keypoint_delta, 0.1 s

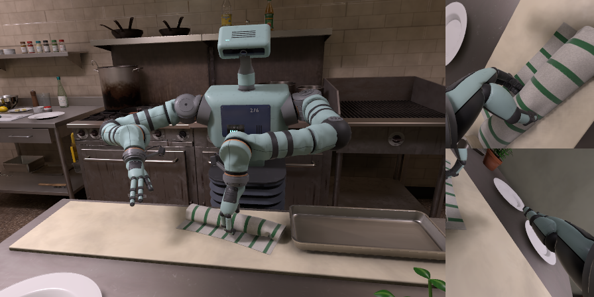R -239 383 710, 5 97 -25, 17 -26 -95, 25, tips 47 87 62, 23 120 81, 4 129 86. L 13 436 687, 19 88 43, 36 -47 81, 48, tips 13 -9 105, 18 -69 106, 3 -70 105. Base. Camera 477, -1 32 95, 100 4 0

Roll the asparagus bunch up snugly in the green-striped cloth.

R500500500499501504501499496t499500500m500501500 L501501501491510484506491518t500489500i500512500m500512500 B500500500
